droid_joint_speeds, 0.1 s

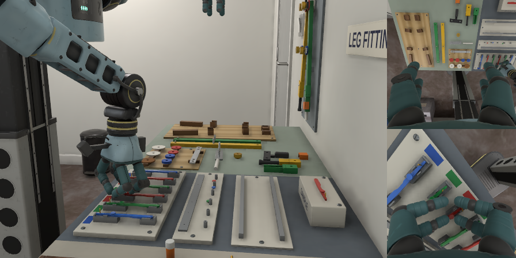R joints 50 71 -100 123 50 -65 -75, 273 -279 11, -6 -6 -100, -75 66 0, 8, tips 19 -12 109, 19 12 109, -19 12 109, -19 -12 109. L joints 114 39 -92 102 -69 99 -25, 434 125 409, 0 0 -100, 0 -100 0, 112, tips 19 66 131, 19 -66 131, -19 -66 131, -19 66 131. Torso joints 800. Base. Camera 515 -957 316, -13 97 -23, 99 13 -1

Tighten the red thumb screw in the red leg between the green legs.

[-0.03, 0.03, 0.02, 0.01, 0.02, 0.05, -0.05, 0.93, 0.000, 0.000, 0.000, 0.000, 0.000, 0.000, 0.000, 0.000, 0.000, 0.000, 0.000, 0.000, 0.00, 0.00, 0.00, 0.00, 0.00, 0.00, 0.00, 0.00, 0.000, 0.000, 0.000, 0.000, 0.000, 0.000, 0.000, 0.000, 0.000, 0.000, 0.000, 0.000, 0.000, 0.000, 0.000, 0.00]
